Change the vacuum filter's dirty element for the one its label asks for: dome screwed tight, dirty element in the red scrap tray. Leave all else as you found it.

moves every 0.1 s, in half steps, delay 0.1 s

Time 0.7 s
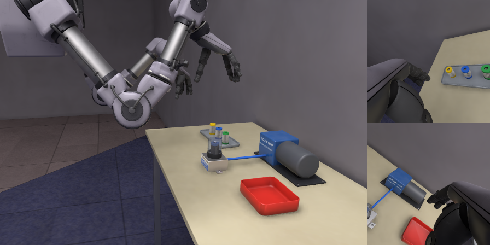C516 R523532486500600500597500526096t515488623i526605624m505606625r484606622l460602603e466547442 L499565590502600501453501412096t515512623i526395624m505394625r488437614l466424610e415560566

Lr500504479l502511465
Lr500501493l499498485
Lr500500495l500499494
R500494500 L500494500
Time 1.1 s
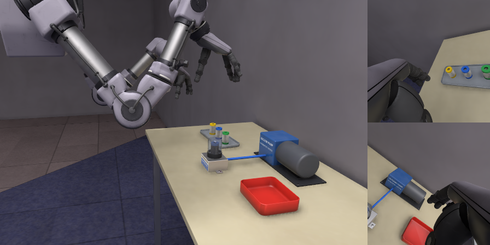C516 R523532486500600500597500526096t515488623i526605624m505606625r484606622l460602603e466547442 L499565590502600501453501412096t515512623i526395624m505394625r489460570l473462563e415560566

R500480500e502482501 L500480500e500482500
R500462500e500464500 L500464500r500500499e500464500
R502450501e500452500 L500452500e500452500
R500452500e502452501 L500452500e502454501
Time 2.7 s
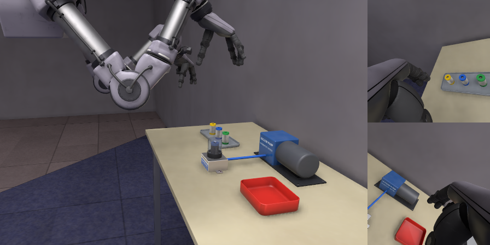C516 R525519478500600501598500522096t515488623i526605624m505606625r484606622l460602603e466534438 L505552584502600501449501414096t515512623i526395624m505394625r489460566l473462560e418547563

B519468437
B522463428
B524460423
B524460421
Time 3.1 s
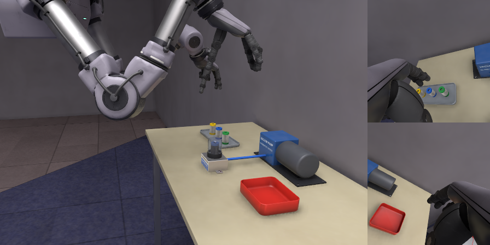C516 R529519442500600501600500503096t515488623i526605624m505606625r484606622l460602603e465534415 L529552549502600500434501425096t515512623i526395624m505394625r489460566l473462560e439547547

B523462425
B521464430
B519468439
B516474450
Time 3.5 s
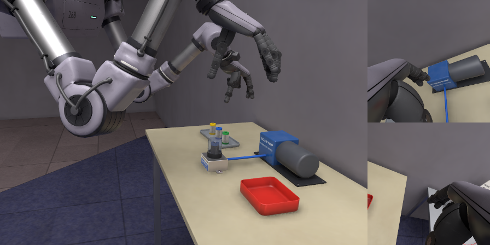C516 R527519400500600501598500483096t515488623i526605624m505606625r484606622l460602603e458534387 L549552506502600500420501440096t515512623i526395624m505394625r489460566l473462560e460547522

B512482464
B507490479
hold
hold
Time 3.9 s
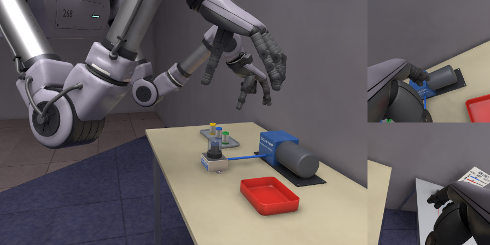C516 R523519382500600501596500474096t515488623i526605624m505606625r484606622l460602603e451534373 L554552485502600500415501448096t515512623i526395624m505394625r489460566l473462560e469547507

hold
hold
hold
hold
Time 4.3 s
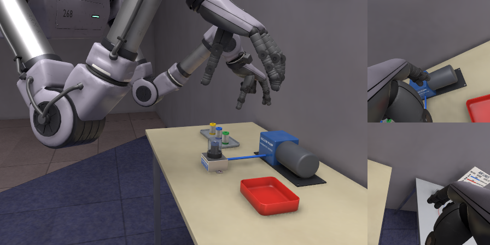C516 R523519383500600500597500474096t515488623i526605624m505606625r484606622l460602603e451534374 L554552486502600500415501448096t515512623i526395624m505394625r489460566l473462560e469547507

L493506508499494485500t500499500i500501500m500501500
L485514518500488466500t500496501i500504501m500505500
L472526528499482451500t500492501i499508501m500508500
L469530537500482442500t500491501m500510500
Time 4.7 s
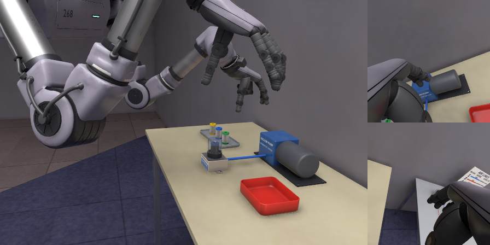C516 R523519383500600501597500474096t515488623i526605624m505606625r484606622l460602603e451534374 L553554488516599500419513443096t515510624i526397625m505397625r489460566l473462560e462549507

L465536542506488438500i500505500m500505500
L464538546513498437500t500495500i500504500m500505500
L465536542520514441500t500496500i500504500m500504500
L469534542526528448500t500495500i500501500m500503500
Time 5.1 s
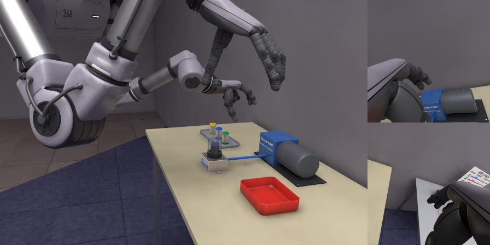C516 R523519383500600501597500474096t515488623i526605624m505606625r484606622l460602603e451534374 L547560497555583506435547441081t515501624i525405626m505405625r489460566l473462560e433553509

L476530536532538461500t500488501i500505501m500506500r500500498l500500498
L478528530535546468500t500499500i500499500m500501500r500499500l500500499
L481524527536550477500t500503500i500501500r500500501l500500501
L484520526536552484500m500498500r500500501l500500501
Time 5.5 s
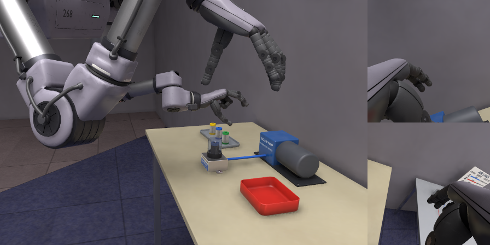C516 R523519383500600501597500474096t515488623i526605624m505606625r484606622l460602603e451534374 L543565504576564503439574472071t515494625i525408626m505409625r489460565l473462559e416549527

L489516524535552487500
L489516524535554492500
L490514522536554496500
L492512522537554499500
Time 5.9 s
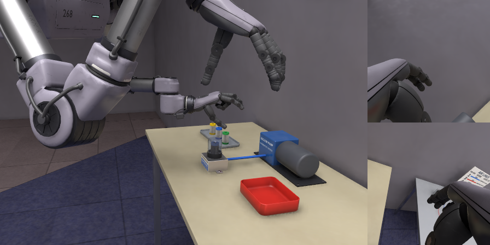C516 R523519383500600500597500474096t515488623i526605624m505606625r484606622l460602603e451534374 L541568508580559489443580515076t515499625i525408626m505408625r489460566l473462560e416542552

L492512521536552501500
L492510521535552504500
L492510521535552509500e551438581
L493512523536552513500e567428578
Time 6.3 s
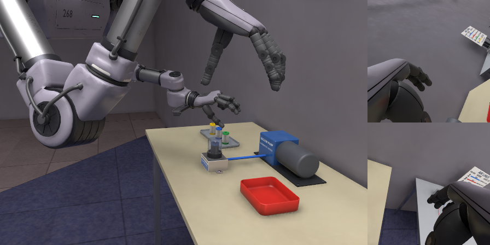C516 R523519383500600500597500474096t515488623i526605624m505606625r484606622l460602603e451534374 L539571512572565476455571555076t515499625i525408626m505408625r489460566l473462560e425529573

L492514522534550517500e566432563
L492512527535548521500
L490516528534544528500
L487520529534540534500
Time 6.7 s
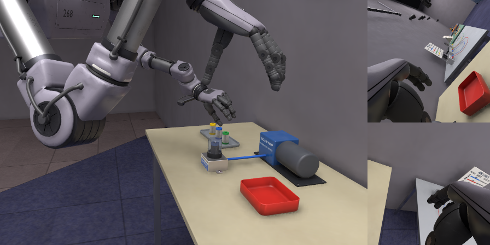C516 R523519383500600500597500474096t515488623i526605624m505606625r484606622l460602603e451534374 L536574517553580472472549583076t515499625i525408626m505408625r489460566l473462560e438516586

L487522534535530543500
L487524536536520547500
L486524533534508547500
L487522529529500543500
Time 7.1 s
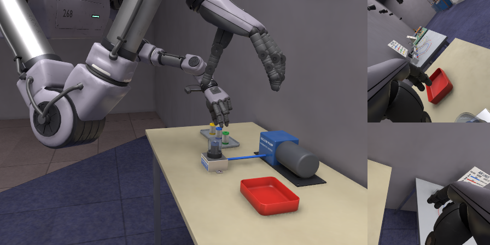C516 R523519383500600500597500474096t515488623i526605624m505606625r484606622l460602603e451534374 L532580524522596485480519596076t515499625i525408626m505408625r489460566l473462560e446515586

L489518519521496536500
L493512512514496525500
L496506505508496512500
hold
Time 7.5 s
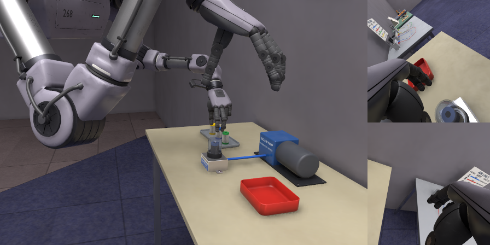C516 R523519383500600500597500474096t515488623i526605624m505606625r484606622l460602603e451534374 L529583529501600499475501597076t515499625i525408626m505408625r489460566l473462560e450523579

hold
hold
L500518500t500499500m500502500
L500538500t500496500i500503500m500504500
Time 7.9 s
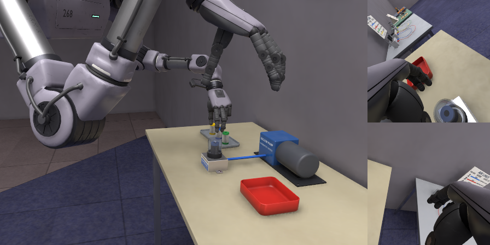C516 R523519383500600500597500474096t515488623i526605624m505606625r484606622l460602603e451534374 L529583529501600500475500597076t515499625i525408626m505408625r489460566l473462560e450524579

L498556499499500502500
L500560500i500503500
L500558500t500495500m500503500
L500550500t499500500i500500499m500501500
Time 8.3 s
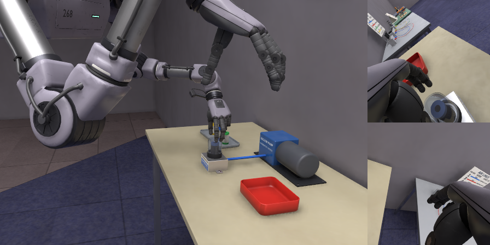C516 R523519383500600500597500474096t515488623i526605624m505606625r484606622l460602603e451534374 L529595529500600500475500597069t515495625i524411626m505412625r489460566l473462560e449531572

L500538500t500497500i500503500m500504500
L500528500t500495500i499506500m500507500
L500516500t500491500i499509500m500510500
Lt500491500i499510500m500505500
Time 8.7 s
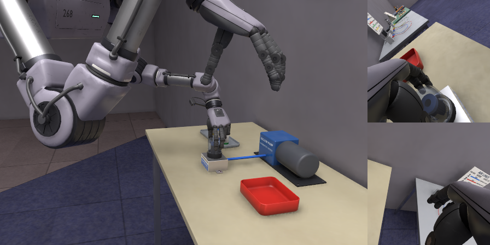C516 R523519383500600500597500474096t515488623i526605624m505606625r484606622l460602603e451534374 L529602529500600500475500597059t515491625i524415626m505418625r489460566l473462560e448536566

Lt500497500i500505500m500501500
Lt500501500i500501500m500501500
Lt501488498i500505499m500508498r500500498l500500499
Lt502475495i499512498m500514496r500500497l500500497
Lt502468492i499516497m500517495r500500497
Lt502472494i499514498m500515496r500500497
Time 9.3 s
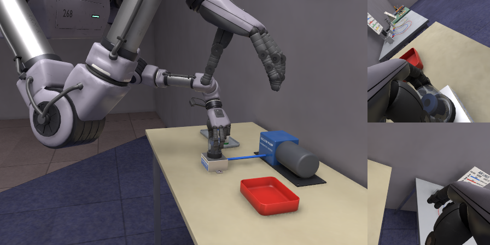C516 R523519383500600500597500474096t515488623i526605624m505606625r484606622l460602603e451534374 L529602529500600500475500597049t515485624i523421625m505421625r489460564l473462558e448536565

L501498503t501474494i499515498m500516496r500500497l500500498
Lt501477495i499513498m500515497r500500497l500500498
Lt501480497i499511499m500512498r500500497l500500498
Lt500483497i499510499m500511498r500499497l500500498
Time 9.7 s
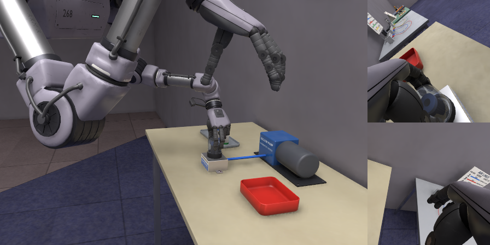C516 R523519383500600500597500474096t515488623i526605624m505606625r484606622l460602603e451534374 L529602529500600500475500597048t515484624i523421625m505421625r489460561l473462556e448536566

Lt500486498i499509499m500510498l500499498
Lt500487498i499508499m500509498r500499498l500499498
L501498503500496500500t501479496i499512498m500514497r500499499
L501498503500486500500t502468492i499517497m500519495r500499499l500499499
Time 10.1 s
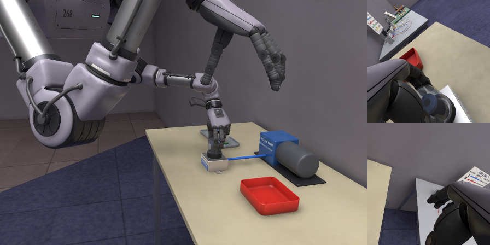C516 R523519383500600500597500474096t515488623i526605624m505606625r484606622l460602603e451534374 L529602529500600500475500597049t515485624i523421625m505421625r488459558l473462553e448536566

L501498503501472498500i499518497r500499499l500499499
L503498503503454499500t503467491m500520494r500499499
L505498504502432501500t506467491l500499499
L505500504502408501500
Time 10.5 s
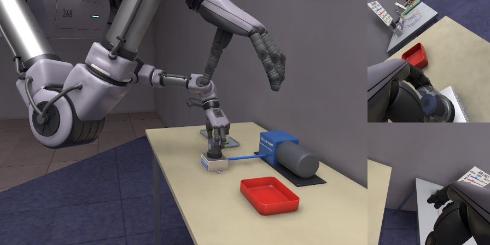C516 R522519383500600500597500474096t515488623i526605624m505606625r484606622l460602603e451534374 L529602529500600500458500591048t511484624i523423625m505421625r488457556l472461552e444535567

L505500504501390498500t506474494i499514498m500516496l500499499
L502498505501384496500t503480496i499511498m500513497
L500498504503386499500t501484498i499509499m500511498
L501500503503384499500t499487498i499508499m500509498
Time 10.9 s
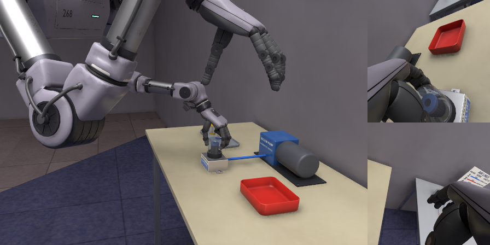C516 R523519383500600500597500474096t515488623i526605624m505606625r484606622l460602603e451534374 L529602529499600499409500542048t517484624i523422625m505421625r488457556l472460551e430541557

L500500504503386499500t498489498i499508499
L499500504504386501500i500507499m500508498
L499500504504384501500t498486498i499508499m500509498
L499498504504386501500t498482497i499509499m500510498
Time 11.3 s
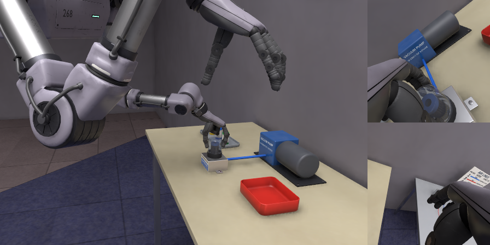C516 R523519383500600500596500474096t515488623i526605624m505606625r484606622l460602603e451534374 L530602529500600499407499464049t517486624i523422625m505422625r488457556l472460551e426550532

L497498503502388501500t499480497i499510499m500511498
L497500503502386501500
L497500503502388501500
L497500503501386503500
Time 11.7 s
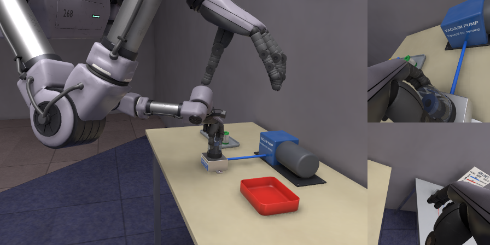C516 R523519383500600500597500474096t515488623i526605624m505606625r484606622l460602603e451534374 L530602529501600499461499408049t516486624i523422625m505422625r488457556l472460551e438553515

L495498502501402503500t500490499i500505499m500506499
L496498500501424503500t501500500i500499500m500501500
L496500500499456502500t501500500m500499500
L497500501499488502500t499500500i500499500m500499500
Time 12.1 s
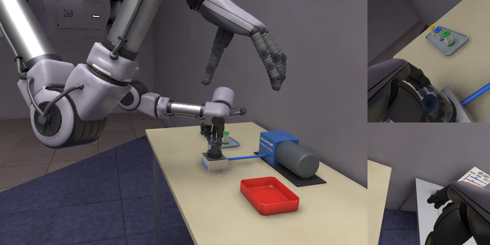C516 R523519383500600500597500474096t515488623i526605624m505606625r484606622l460602603e451534374 L530602529501600500530500404050t516487625i523422625m505422626r488457556l472460551e455551511

L498500499499518502500t499500500i500499500m500499500
L500500500500540500500t499500500i500498500m500498500
L500500500500564500500t499504500i500495500m500495500
L500500500500590500500i500495500m500494500r500502504l500501504
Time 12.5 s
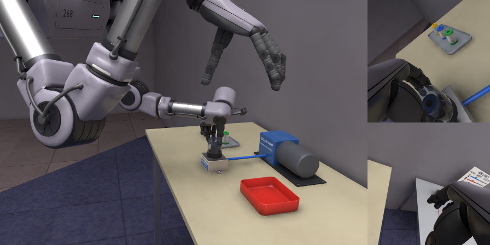C516 R523519383500600500597500474096t515488623i526605624m505606625r484606622l460602603e451534374 L529602529500600500523500403054t516489625i523420625m505420626r488457556l472460551e454551511

L499500502500606500500r500501505
L497500501501612498500t499500500m500498500r500501505l500501504
L499500502499612497500r500501506l500501504
L500498500499612497500t500499500l500501504
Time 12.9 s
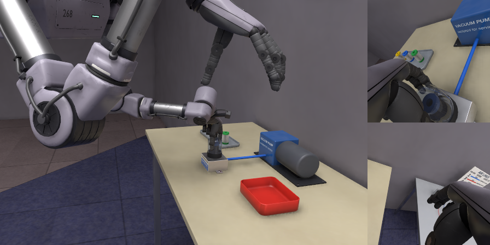C516 R523519383500600501597500474096t515488623i526605624m505606625r484606622l460602603e451534374 L529602529499600500456500410062t515492625i524415625m505415626r488458561l472461555e437553516

L502498501499612497500r500501504l500501504
L502498501498612499500l500501502
L502498501498614499500
L502496501498614499500
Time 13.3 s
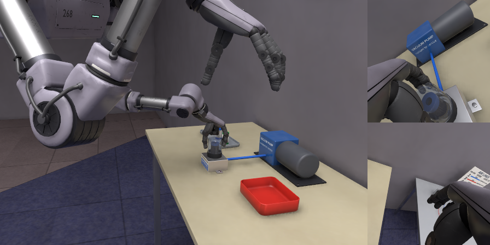C516 R523519383500600501597500474096t515488623i526605624m505606625r484606622l460602603e451534374 L529602529499600501406499467062t515491625i524415625m505415626r489460566l473462559e426550532

L500498500496612499500
L500498500496612499500
L502496501496612499500
L503496499498614499500
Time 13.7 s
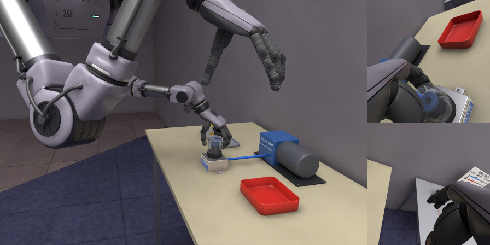C516 R523519383500600501597500474096t515488623i526605624m505606625r484606622l460602603e451534374 L529603529499600501410499544062t515491625i524415625m505415626r489460566l473462559e430542556

L503496499497614501500
L503496499497612501500
L503496499497612501500
L503496499497614503500
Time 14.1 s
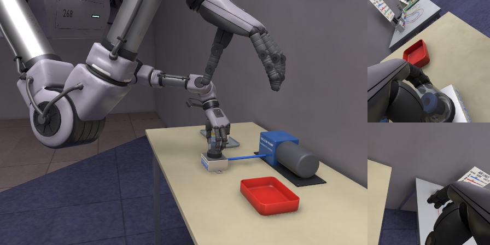C516 R523519383500600500597500474096t515488623i526605624m505606625r484606622l460602603e451534374 L529602529500600502467498595062t515491625i524415625m505415626r489460566l473462559e446536566

L501498498497614503500t500497500i500503500m500504500
L503498499499614502500t500496500i500505500m500505500
L501498498499594502500t500496500m500505500
L501496496501562503500t500496500i500505500m500502500
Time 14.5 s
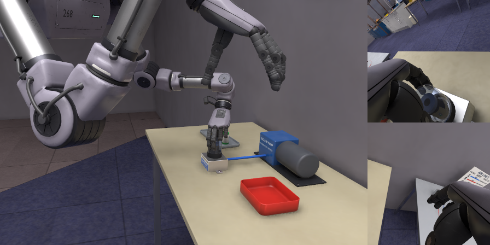C516 R523519383500600500597500474096t515488623i526605624m505606625r484606622l460602603e451534374 L529602530501600500544499590057t515489625i524418625m505418626r489460566l473462559e464540553

L500498500501522503500t500496500i500505500m500500499
L500498500501488503500t500501500i500501500m500501500
L501500503502452501500t500489498i500505499m500507498r500500499l500500499
L501500503500418500500t502476495i499511498m500513497r500500497l500500497
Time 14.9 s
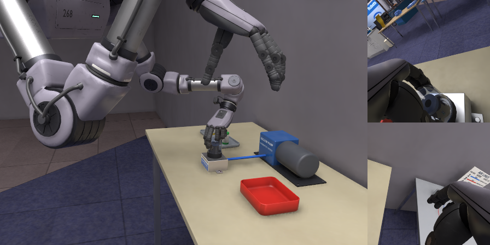C516 R523519383500600500597500474096t515488623i526605624m505606625r484606622l460602603e451534374 L529602529500600500563500577052t515488625i523421626m505419625r489460566l473462559e469541546

L499500502500398500500t502467492i499517497m500517495
L499498502500388500500t502471493m500516496r500500497
L500498500499386497500t503474495i499515498m500515497r500500497l500500498
L502498501499386497500t503477496i499514498m500514497l500500498
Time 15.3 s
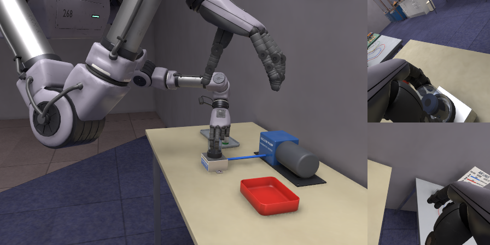C516 R523519383500600501597500474096t515488623i526605624m505606625r484606622l460602603e451534374 L529602529499600501503499600048t514484624i523421625m505421625r489460563l473462556e456538561

L501500503499386497500t503480497i499511499m500511498r500500497l500500498
L501500503501384498500t502483497i499510499m500510498r500499497l500499498
L499500502501388498500t501486498i499508499m500508498l500499498
L499500502501388498500t500488498i499509499r500499497l500499498
